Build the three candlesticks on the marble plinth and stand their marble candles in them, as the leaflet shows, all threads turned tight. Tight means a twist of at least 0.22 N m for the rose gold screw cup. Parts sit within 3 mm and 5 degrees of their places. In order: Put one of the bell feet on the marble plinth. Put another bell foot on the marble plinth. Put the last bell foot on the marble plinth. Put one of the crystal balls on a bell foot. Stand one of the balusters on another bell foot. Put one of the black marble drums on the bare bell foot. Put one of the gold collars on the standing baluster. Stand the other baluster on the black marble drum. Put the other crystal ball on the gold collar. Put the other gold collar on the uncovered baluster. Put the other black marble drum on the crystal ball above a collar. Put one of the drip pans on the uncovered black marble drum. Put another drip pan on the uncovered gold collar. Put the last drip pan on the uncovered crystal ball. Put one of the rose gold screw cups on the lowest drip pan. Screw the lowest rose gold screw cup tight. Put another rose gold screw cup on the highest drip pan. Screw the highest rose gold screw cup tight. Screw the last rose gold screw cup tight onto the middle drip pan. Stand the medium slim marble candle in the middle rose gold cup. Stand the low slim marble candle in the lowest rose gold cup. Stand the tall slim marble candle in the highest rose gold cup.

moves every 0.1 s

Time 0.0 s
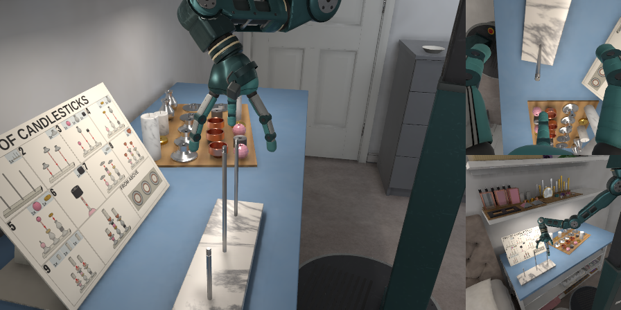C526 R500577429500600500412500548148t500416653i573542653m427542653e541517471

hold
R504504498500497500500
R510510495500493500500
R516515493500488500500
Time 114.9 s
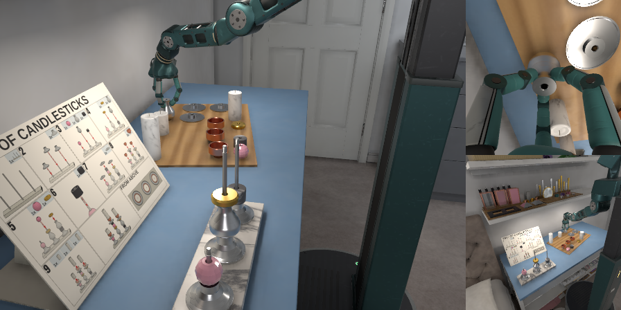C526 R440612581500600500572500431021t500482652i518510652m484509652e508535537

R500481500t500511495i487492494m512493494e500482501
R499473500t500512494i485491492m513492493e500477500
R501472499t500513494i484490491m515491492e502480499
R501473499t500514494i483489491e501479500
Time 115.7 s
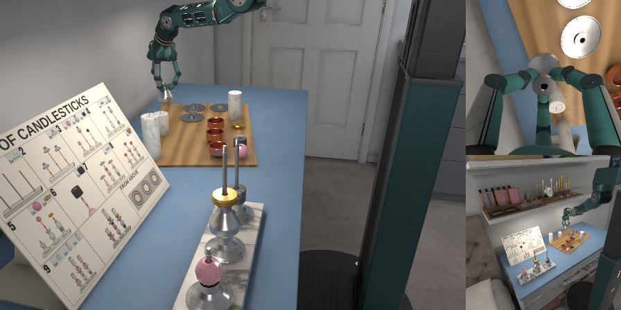C526 R440598581500600500572500431021t500482653i517510652m484509652e508520537

hold
hold
R500497500
R502486497500499500500
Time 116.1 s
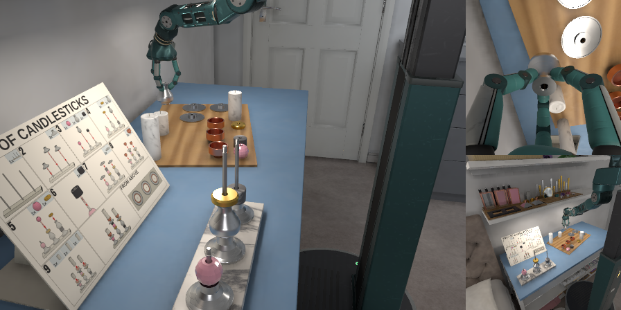C526 R440597581500600500572500431021t500482653i517510652m484509652e508521537

R505475492
R509472482500497501500
R514476472501495502500t500514493i484489491
R517479464501494502500i484489491
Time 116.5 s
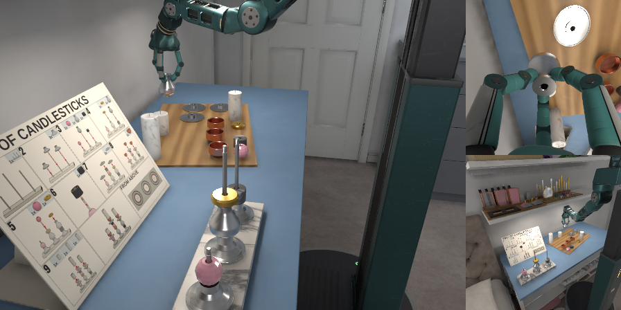C526 R444587572498600501576502435021t500482653i517510652m484509652e516533531

R520483458501493502500i484489491
R522488453501492502500i484489491m515491492
R524493449501492502500i484489491
R523495448500491502500i484489491
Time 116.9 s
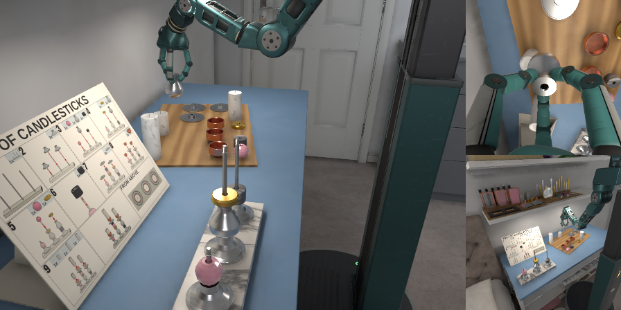C526 R454583552494600503582506444021t500482652i517510652m484509652e528546519

R523497448500490502500i484489491
R522497448500489502500i484489491
R522496447500489501500i484489491m515491492
R521495447500489500500i484489491m515491492
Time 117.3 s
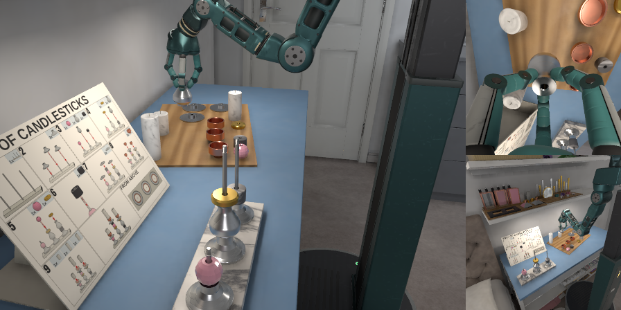C526 R463582531492600502590508457021t500482652i517510652m484509652e541553510

R520492448500489500500i484489491m515491492
R518490448499488500500i484489491m515491492
R516487448499488499500i484489491m515491492
R515484448499488498500i484489491m515491492
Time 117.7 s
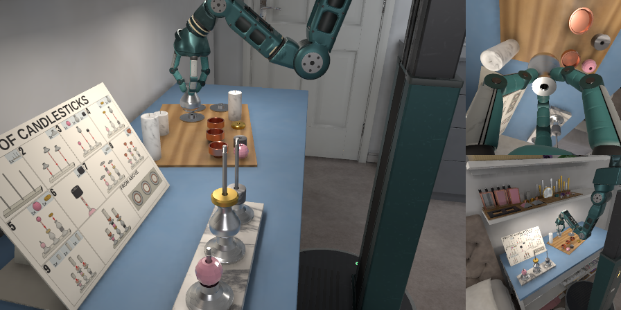C526 R471577509492600501596508473021t500482652i517510652m484509652e549556503

R513481449499488497500i484488491m515491492
R512478449499488497500i484488491m515491492
R512476449499488498500i484488491m515491492
R512475449499487498500i484488491m515491492
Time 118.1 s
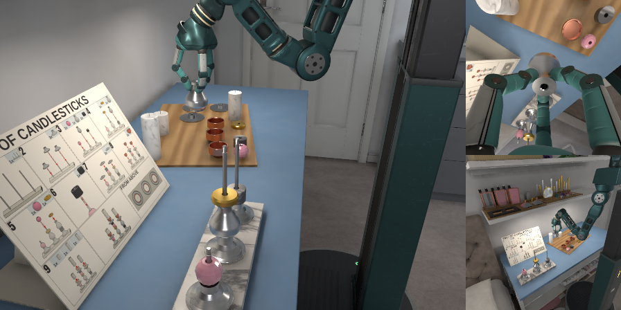C526 R477569488496600500599504490021t500482652i517510652m484509652e547555498

R512474450500487498500i484488491m515491492
R513475450500487498500i484488491m515491492
R515476450500487498500i484488491m515491492
R517478450500486498500i484488491m515491492
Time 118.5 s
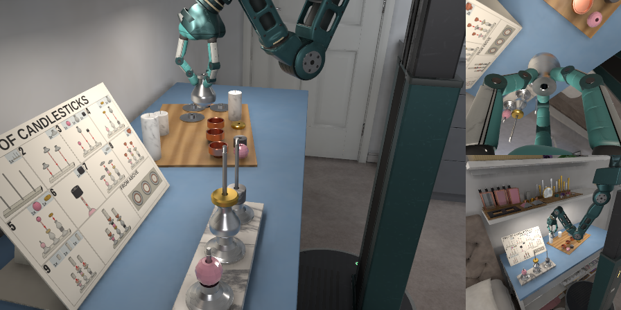C526 R483559467498600500600502510021t500482652i517510652m484509652e541552489

R518480449499486499500i484488491m515491492
R520484449499486499500i484488491m515491492
R523489450500486499500i484488491m515491492
R525495451500486499500i484488491m515491492
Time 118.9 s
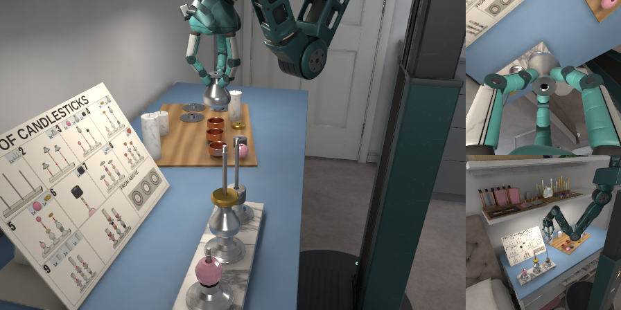C526 R492553445499600500595501530021t500482652i517510652m484509652e539549478

R526501452500487499500i484488491m515491492
R525508457500488499500i484488491m515491492
R518513470499491500500i484488491m515491492
R511515484499495500500i484488491m515491492
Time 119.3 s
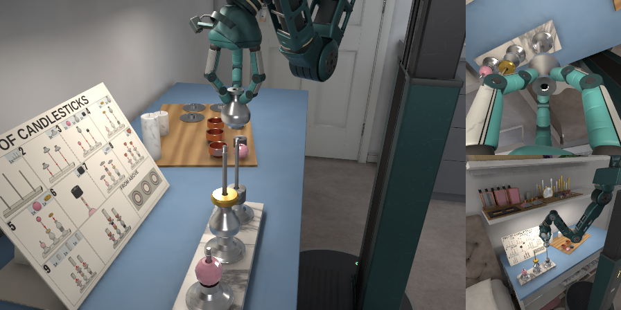C526 R501558430500600500590500544021t500482652i517510652m484509652e544549472

R505509494i484488491m515491492
Ri484488491m515491492
R499499501i484488491m515491492
Ri484488491m515491492
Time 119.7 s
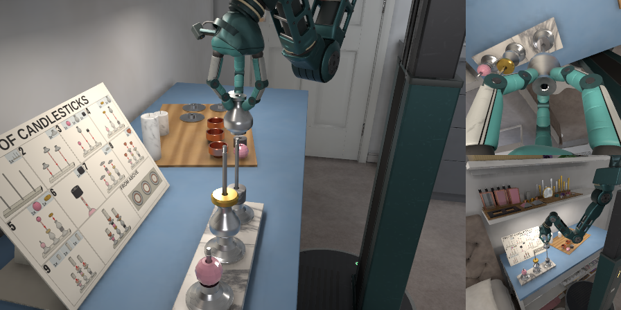C526 R502559429500600500589500545021t500482652i517510652m484509652e546549472

Ri484488491m515491492
Ri484488491m515491492
R500500500i484488491m515491492
R499503500i484488490m515491492
R499505500i484488490m515491492
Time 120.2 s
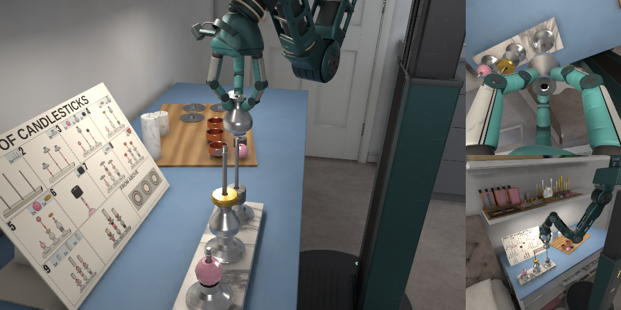C526 R502560429500600500589500545021t500482652i517510652m484509652e546550473

R499505501i484488491m515491492
R500505501i484488491m515491492
R500505500i484488491m515491492
R501505500i484487491m515491492
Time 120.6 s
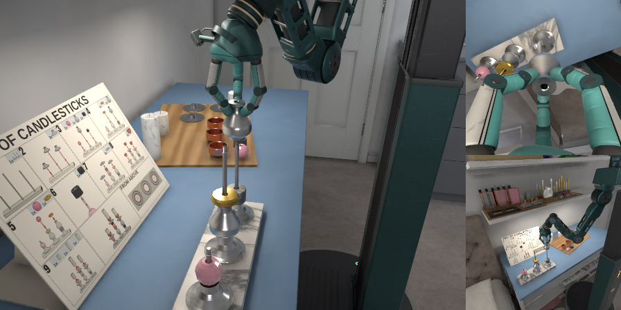C526 R501563429500600500589500545021t500482652i517510652m484509652e547550474

R501504500i484487491m515491492
R500503500i484487491m515491492
Ri484487490m515491492
Ri484487490m515491492
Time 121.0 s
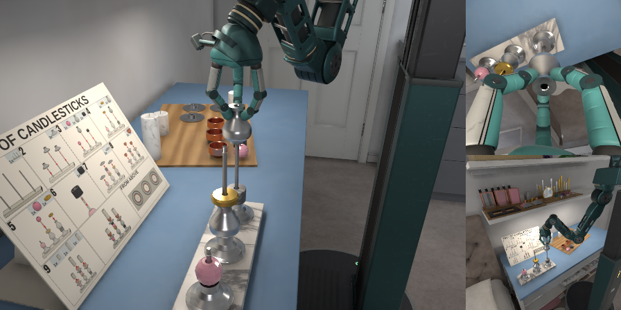C526 R502564429500600500589500545021t500482652i517510653m484509652e548551475

Ri484487490m515491492
Ri485487490m515491492
R501506501i485487490m515491492
R501518500i485487490m515491492
R501527500i485487491m515491492
